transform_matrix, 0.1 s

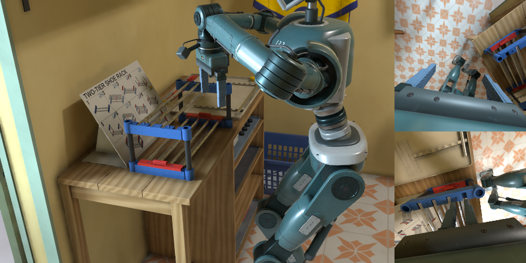R 365 -289 227, 0 0 -100, -98 22 0, 19. L 300 279 352, -1 0 -100, 48 -88 0, 110. Base. Camera 146 1434 784, 16 -89 -42, -99 -15 -5
right matrix: -0.219 -0.976 0.001 0.365 -0.976 0.219 0.004 -0.289 -0.005 0.000 -1.000 0.227; gripper: 0.019
left matrix: 0.878 0.478 -0.007 0.300 0.478 -0.878 -0.003 0.279 -0.008 0.000 -1.000 0.352; gripper: 0.110
base: 0.000 0.000 0.000

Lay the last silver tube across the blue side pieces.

right matrix: -0.219 -0.976 -0.002 0.347 -0.976 0.219 -0.001 -0.338 0.001 0.002 -1.000 0.226
left matrix: 0.878 0.478 -0.007 0.300 0.478 -0.878 -0.003 0.279 -0.007 -0.001 -1.000 0.352
